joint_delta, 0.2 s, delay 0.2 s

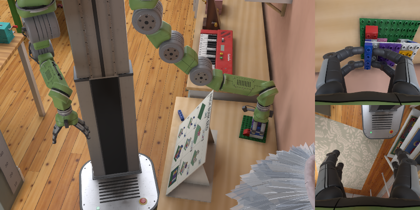R joints -16 -62 26 129 37 -113 -37, 158 -166 876, 1 -1 -100, 0 100 0, 126, tips 18 -74 147, 18 74 147, -18 74 147, -18 -74 147. L joints 77 33 1 44 151 94 49, 189 700 775, 0 -1 -100, -89 45 0, 15, tips 17 17 130, 18 -15 130, -18 -15 129, -18 16 130. Torso joints 796. Base. Camera 1345 41 2109, -72 11 -68, 17 99 -2

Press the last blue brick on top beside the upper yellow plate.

R501500500500500501499500t500500500r500500500 L500478525531481544480504t501501500i500495500m500496500r500503500 B500500500
